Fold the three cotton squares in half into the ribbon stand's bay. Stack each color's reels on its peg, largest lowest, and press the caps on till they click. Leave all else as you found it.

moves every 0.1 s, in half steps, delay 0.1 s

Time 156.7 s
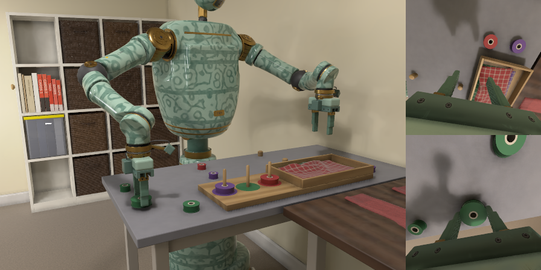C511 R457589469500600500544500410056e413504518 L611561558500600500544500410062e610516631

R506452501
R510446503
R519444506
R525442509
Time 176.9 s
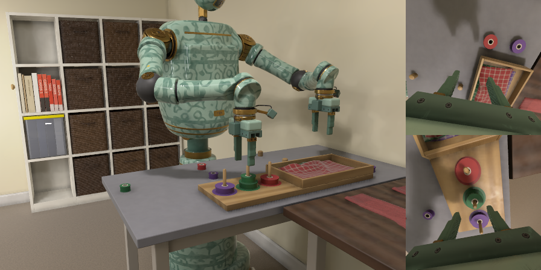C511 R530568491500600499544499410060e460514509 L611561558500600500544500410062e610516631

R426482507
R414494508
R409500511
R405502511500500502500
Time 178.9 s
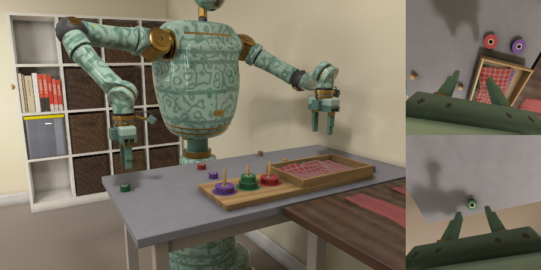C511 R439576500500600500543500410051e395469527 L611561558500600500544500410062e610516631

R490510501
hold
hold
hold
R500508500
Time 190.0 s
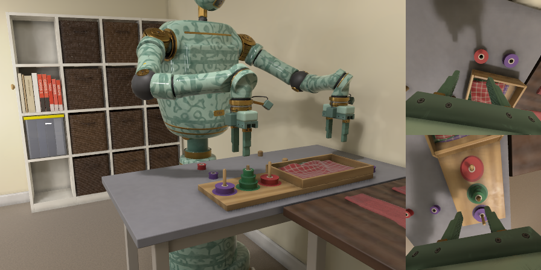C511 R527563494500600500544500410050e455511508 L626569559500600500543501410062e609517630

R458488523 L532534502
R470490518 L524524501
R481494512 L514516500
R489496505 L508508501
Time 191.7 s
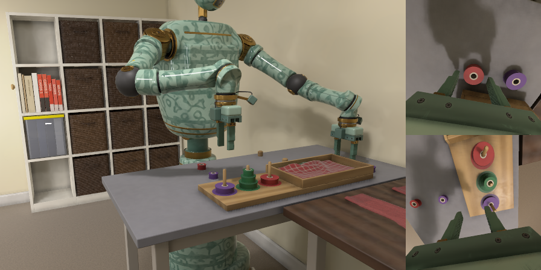C511 R517560499500600500544500410050e445508507 L635589558500600500543500410062e603520622

L498512500500500500500
hold
hold
hold
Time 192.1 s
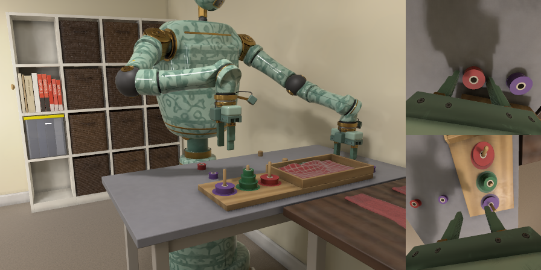C511 R517560499500600500544500410050e445508507 L634591558500600500543500410062e602520621

L500500502500500500494
hold
L500498500500500500494
L500498500
L500498500500500500494
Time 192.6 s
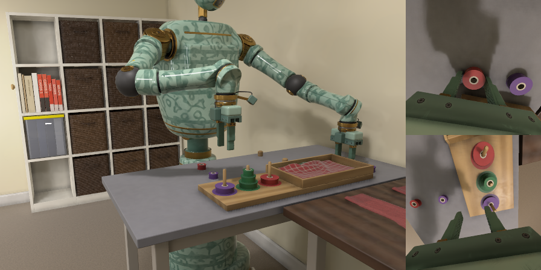C511 R517560499500600500544500410050e445508507 L635591558500600500543500410050e602520621

hold
L498500500500500500494
hold
hold
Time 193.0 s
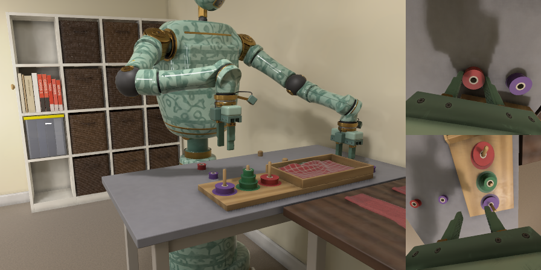C511 R517560499500600500544500410050e445508507 L635591558500600500543500410045e602520621

L500500502
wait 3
L500492502
L500484500
L500474500
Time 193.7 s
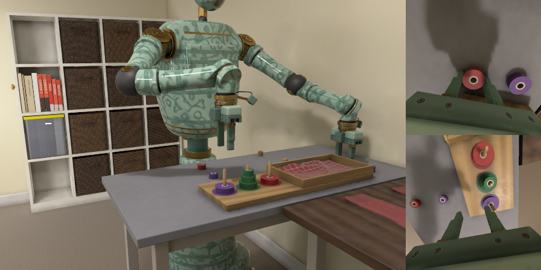C511 R517560499500600500544500410050e445508507 L635590558500600500543500410045e602520622

L500464500
L500458500
L498456502500498500500
L491454509500496500500
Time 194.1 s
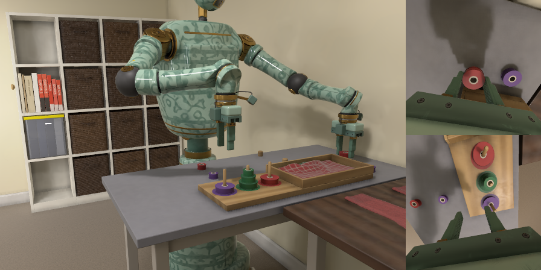C511 R517560499500600500544500410050e445508507 L634581558500600500544500410045e605518625

L486452514500496500500
L484450518500494500500
L480450520500492500500
L478452521500492500500
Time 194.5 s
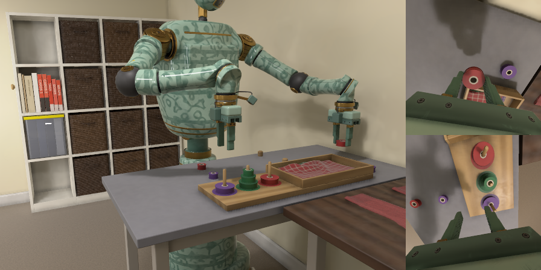C511 R517560499500600500544500410050e445508507 L631572562501600500547499412045e608518630

L480456518500494502500
L486466514500496502500
L491480509
L495490505502498500500
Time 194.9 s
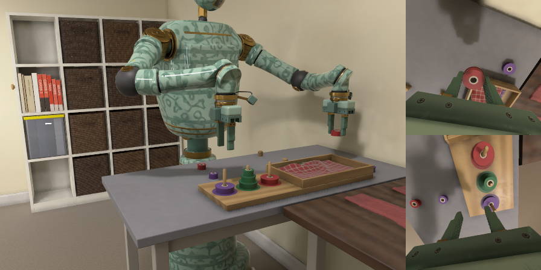C511 R517560500500600500544500410050e445508507 L627563565500600500551500414045e612516637

hold
hold
hold
B500500497
B500499489
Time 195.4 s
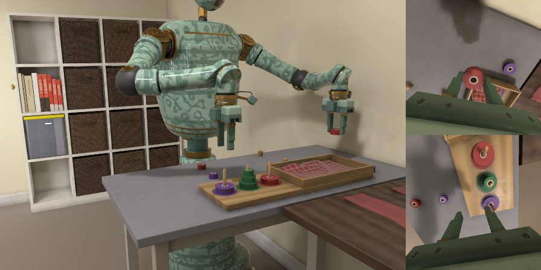C511 R517560499500600500544500410050e445508507 L627563566500600500551500414045e612515636

B499497478
L498498500 B498496466
B498495455
B498493446
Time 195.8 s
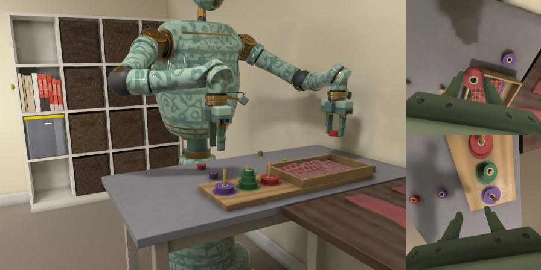C511 R508560498500600500538500407050e436508510 L622563557500600500546500411045e611515628

B497492439
B496492432
B496492428
B497491425
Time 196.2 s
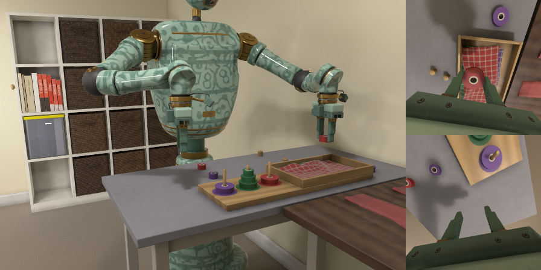C511 R476560496500600500517500401050e405508526 L599563529500600500526500403045e603515598

B497491425
B496491426
B496492429
B497492434
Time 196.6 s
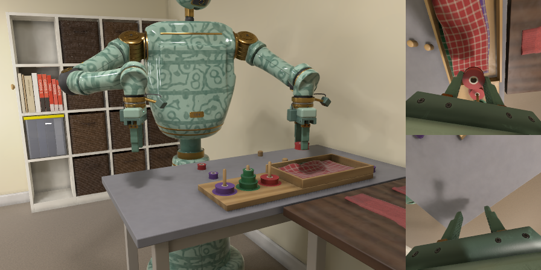C511 R442560502500600500494500400050e380508547 L570563506501600500502500400045e590515572

B497493441
B498494449
B498495457
B499496468
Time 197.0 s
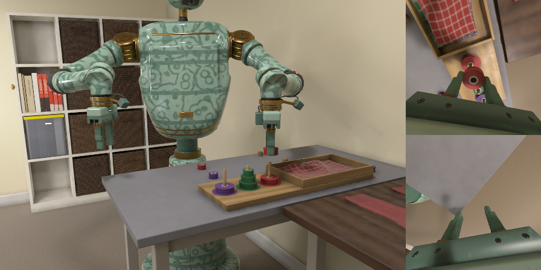C511 R420560511500600500478500402050e368508562 L547563494501600500487500401045e579515559

B499498480
hold
hold
hold
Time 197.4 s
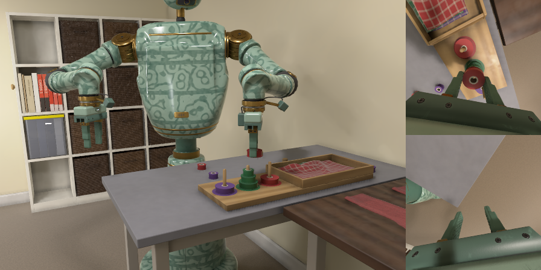C511 R411560516500600500472500404050e363508570 L536563491501600500480500402045e573515553

hold
hold
L511500507500496500500
L524500515500492500500
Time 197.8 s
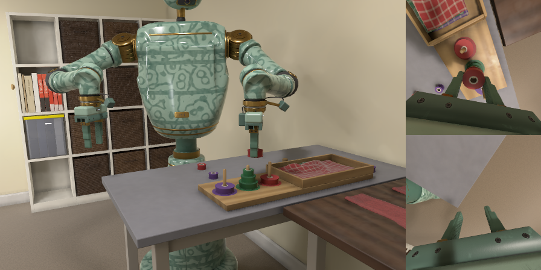C511 R411560516500600500472500404050e363508570 L537563491501600500480500402045e574515553

L537502524500488500500
L546504529500486500500
L541508525500488502500
L533512520500492502500
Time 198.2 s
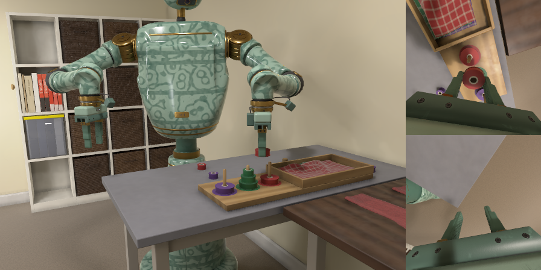C511 R411560516500600500472500404050e363508570 L544564495501600500488500401045e581515558

L520512512500496500500
L509510505
L502504502
hold
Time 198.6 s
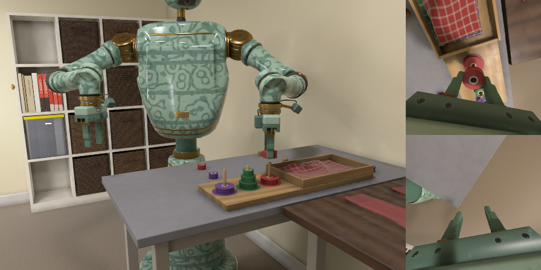C511 R411560516500600500472500404050e363508570 L549567498500600500492500400045e584516562

hold
L500502500
L500504500
L498506502
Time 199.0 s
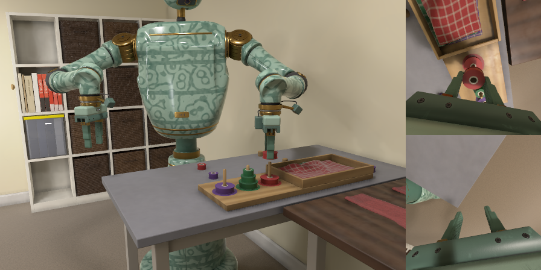C511 R411560516500600500472500404050e363508570 L549567498500600500492500400045e584516562

L500510502
L500510502
L500510502
L500510500
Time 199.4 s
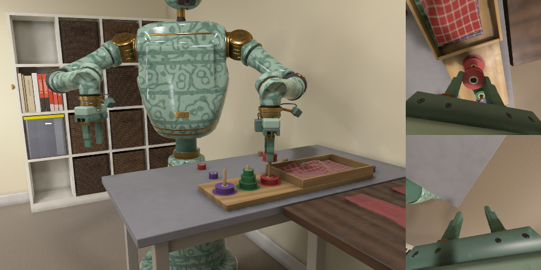C511 R411560516500600500472500404050e363508570 L549569498500600500492500400045e584517562

L500510500
L500510502
L500510502
L500510500
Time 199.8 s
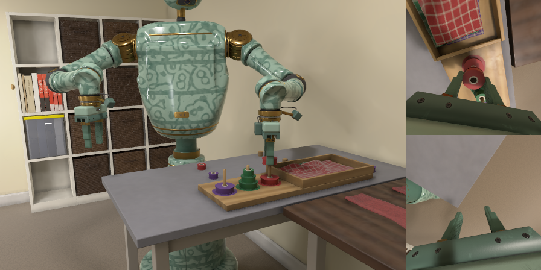C511 R411560516500600500472500404050e363508570 L549572498500600500492500400045e583518563

L500510500
L500510502
L500510502
L500510502
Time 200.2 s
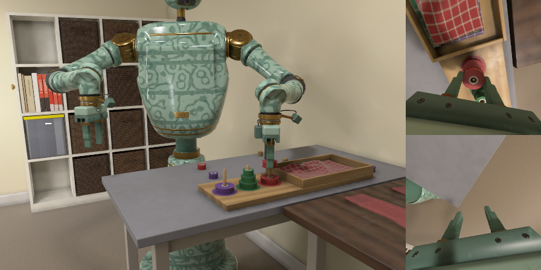C511 R411560516500600500472500404050e363508570 L549574498500600500492500400045e583519563

L500510500
L500510500
L500510502
L500510502
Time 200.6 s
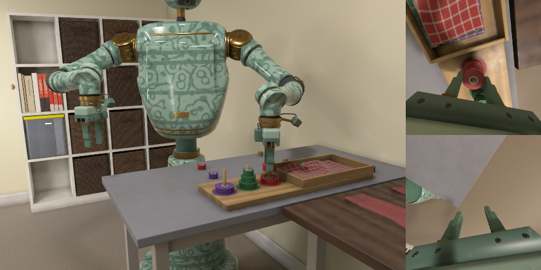C511 R411560516500600500472500404050e363508570 L549577498500600500492500400045e582520563

L500510500
L500512500
L500512502
L500510502
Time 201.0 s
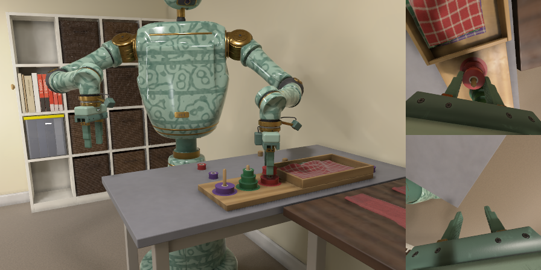C511 R411560516500600500472500404050e363508570 L549580498500600500492500400045e581521564

L500508500
L500510500
L500510502
L500510502
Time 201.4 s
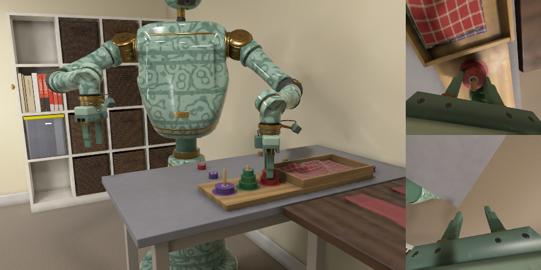C511 R411560516500600500472500404050e363508570 L549582498500600500492500400045e581522564

L498510500
L500498500
hold
hold
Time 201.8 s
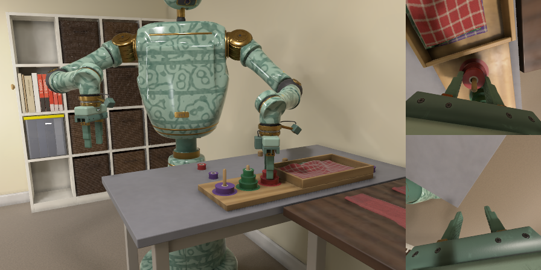C511 R411560516500600500472500404050e363508570 L549582498500600500492500400045e581522564

hold
hold
hold
L498500500500500500515
hold
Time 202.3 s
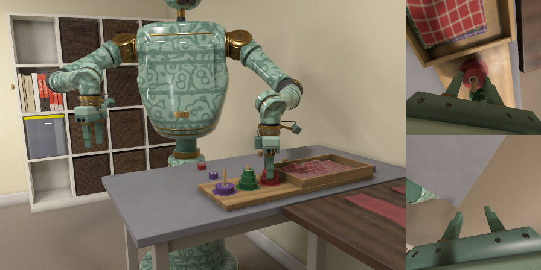C511 R411560516500600500472500404050e363508570 L549582498500600500492500400045e581522564

hold
hold
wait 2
L500490502
L500480502
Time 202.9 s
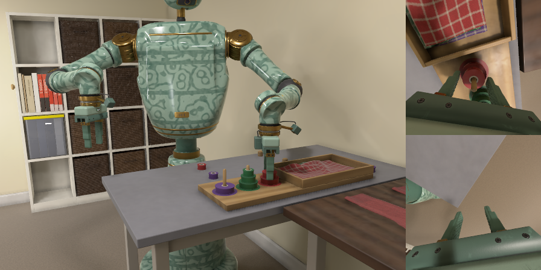C511 R411560516500600500472500404050e363508570 L549582498500600500492500400060e581522564

L502466500
L504456500
L511450505
L519448508
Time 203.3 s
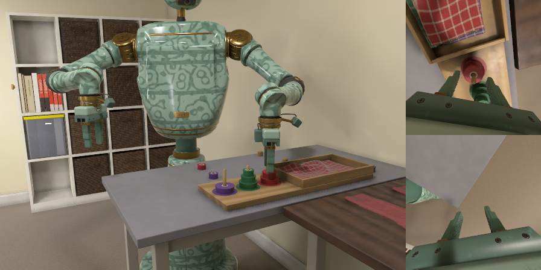C511 R411560516500600500472500404050e363508570 L549576498500600500492500400060e583520563

L536456514500498500500
L551466520500494500500
L566478527502490500500
L576490531502488500500
